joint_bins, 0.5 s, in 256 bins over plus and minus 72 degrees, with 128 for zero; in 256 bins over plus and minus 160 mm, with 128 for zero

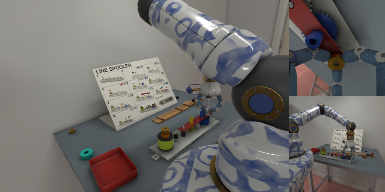R joints 26 57 -65 113 65 58 -36, 179 -408 846, 1 0 -100, 3 -100 0, 24, tips 0 -21 132, 16 10 132, -17 11 132. Torso joints 530. Base. Camera 131 288 1185, 43 -83 -35, -90 -43 -8

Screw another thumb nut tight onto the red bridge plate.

137 117 143 128 115 116 35 48 128 127 128 129 128 128 128 128 128 130 128 128 128
